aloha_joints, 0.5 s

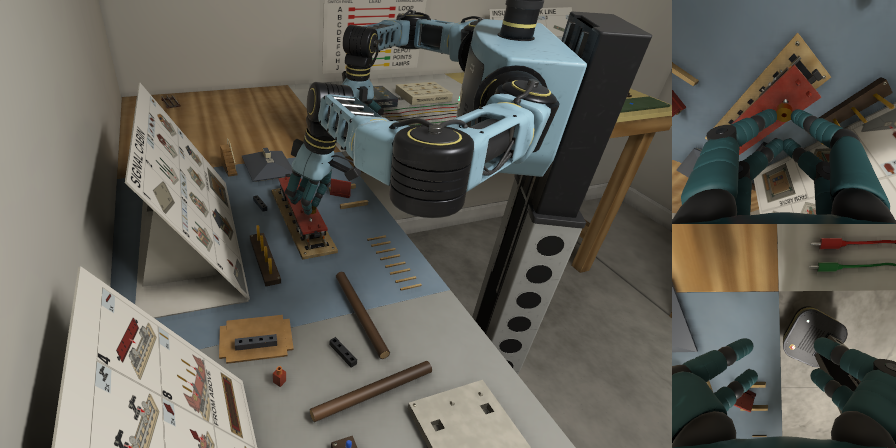R joints 79 58 -78 130 -93 95 44, 364 -178 100, 0 0 -100, -89 -46 0, 57, tips 19 -37 119, 19 36 119, -19 36 119, -19 -36 119. L joints 96 63 -100 127 -100 76 138, 428 191 90, 21 -7 -97, 31 95 0, 13, tips 19 15 131, 19 -15 131, -19 -7 131, -19 5 131. Torso joints 682. Base. Camera 282 959 588, 8 -81 -58, -99 -13 4
[1.680, 1.093, -1.738, 2.217, -1.742, 1.328, 2.407, 0.12, 0.019, 0.015, 0.131, 0.019, -0.015, 0.131, -0.019, -0.007, 0.131, -0.019, 0.005, 0.131, 1.375, 1.017, -1.364, 2.271, -1.628, 1.666, 0.762, 0.51, 0.019, -0.037, 0.119, 0.019, 0.036, 0.119, -0.019, 0.036, 0.119, -0.019, -0.036, 0.119, 0.682, 0.000, 0.000, 0.000]

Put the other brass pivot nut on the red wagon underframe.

[1.656, 1.085, -1.752, 2.205, -1.771, 1.305, 2.408, 0.00, 0.019, 0.011, 0.129, 0.019, -0.008, 0.129, -0.019, -0.003, 0.129, -0.019, 0.000, 0.129, 1.375, 1.017, -1.364, 2.271, -1.628, 1.667, 0.762, 0.51, 0.019, -0.036, 0.119, 0.019, 0.037, 0.119, -0.019, 0.037, 0.119, -0.019, -0.037, 0.119, 0.682, 0.000, 0.000, 0.000]
